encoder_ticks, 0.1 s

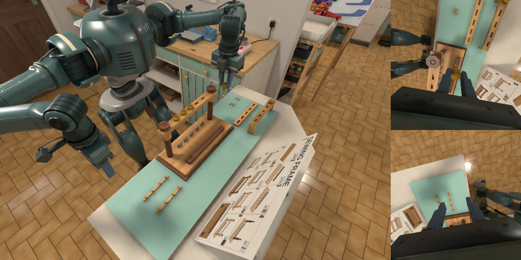R joints 96 80 -85 116 -84 100 -53, 373 -370 242, 0 0 -100, -100 0 0, 48. L joints 99 37 -84 102 99 -100 -24, 444 139 276, 1 1 -100, 100 0 1, 23. Torso joints 414. Base. Camera 762 -433 712, -43 52 -74, 78 62 -2
3140,2957,1085,3368,1090,3181,1443,48,3174,2471,1092,3212,3174,913,1777,23,414,0,0,2048

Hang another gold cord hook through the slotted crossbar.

3136,2958,1082,3369,1086,3175,1442,48,3193,2408,1102,3240,3206,913,1872,0,417,0,0,2048
